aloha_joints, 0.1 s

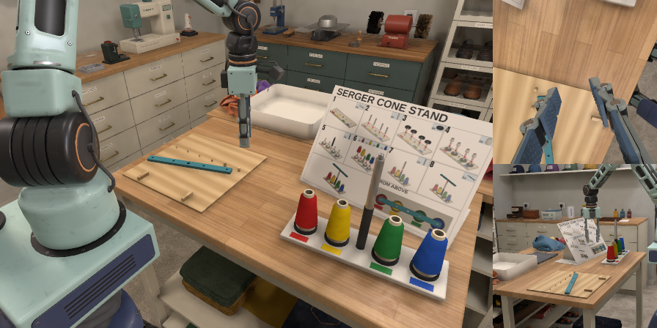R joints -39 29 -53 112 28 53 31, 465 -32 203, 0 -1 -100, -86 -52 1, 44. Torso joints 408. Base. Camera -137 -479 597, 67 50 -54, 58 -81 -3
[-0.684, 0.504, -0.932, 1.955, 0.493, 0.930, 0.535, 0.32, 0.408, 0.000, 0.000, 0.000]

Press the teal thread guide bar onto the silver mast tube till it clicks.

[-0.767, 0.556, -0.881, 1.966, 0.555, 0.883, 0.672, 0.32, 0.408, 0.000, 0.000, 0.000]
